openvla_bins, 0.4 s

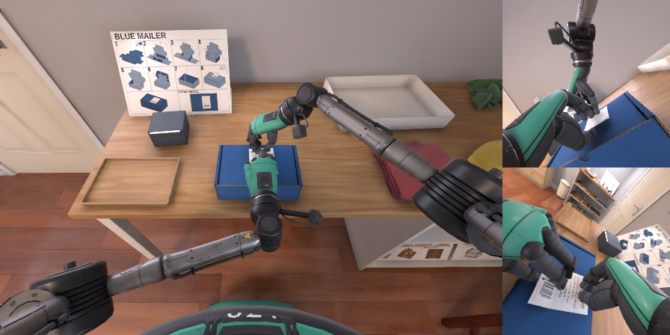R 30 -54 661, -3 61 79, -98 -18 9, 5, tips 15 37 125, 21 57 125, 4 57 126, -13 57 121, -28 59 110. L 36 1 608, -6 -12 99, 3 99 12, 23, tips 16 -27 124, 24 -65 126, 7 -65 125, -10 -41 60, -22 -40 54. Base. Head 0 49. Camera 584, 0 -61 -79

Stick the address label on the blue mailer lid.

128 128 128 128 128 128 18 128 127 128 128 128 128 128 128 128 128 128 128 128 128 128 128 128 128 128 128 128 92 128 130 128 127 127 128 128 128 128 128 128 130 127 128 129 128 128 128 128 128
